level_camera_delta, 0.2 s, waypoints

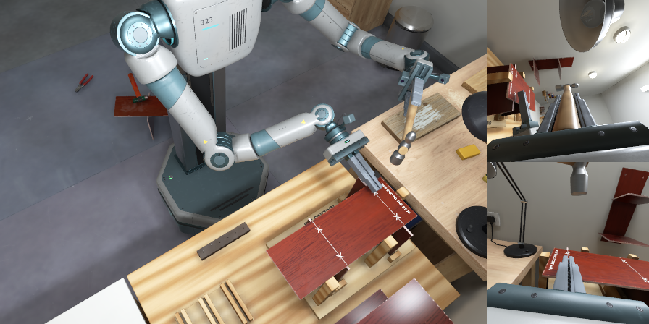R 409 968 518, 54 18 -82, -84 0 -55, 3. L 490 812 683, -36 -23 -90, 12 -97 20, 32. Base. Camera 1987, 3 85 52, 100 -3 0

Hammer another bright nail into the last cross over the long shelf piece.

R499513500501500501502 L500499500498500501490 B500500500
